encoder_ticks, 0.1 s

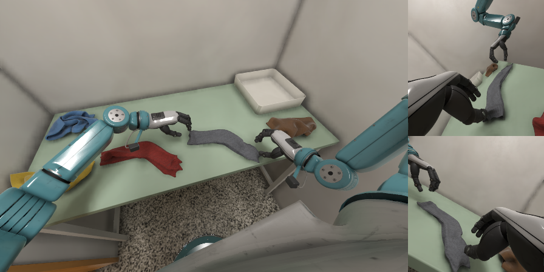R joints -41 116 -26 144 127 76 -23, 356 -329 863, 48 20 -85, 87 -17 46, 31, tips 15 24 124, 21 70 125, 4 70 125. L joints 65 14 -63 70 109 -49 -65, 522 -91 874, -1 -50 -86, 0 86 -50, 30, tips 15 -24 124, 21 -69 125, 4 -70 125. Torso joints 258. Base. Head -22 52. Camera 158 -28 1305, 57 -23 -79, -38 -93 0
1577,3373,1756,3684,3491,2911,1786,31,15,24,124,21,70,125,4,70,125,2783,2203,1333,2845,3287,1488,1314,30,15,-24,124,21,-69,125,4,-70,125,258,0,0,2048,1797,2640

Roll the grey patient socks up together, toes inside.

1597,3350,1767,3683,3469,2849,1797,31,15,23,125,21,70,125,4,70,125,2783,2203,1333,2846,3286,1488,1314,30,15,-24,124,21,-70,125,4,-70,125,258,0,0,2048,1799,2640
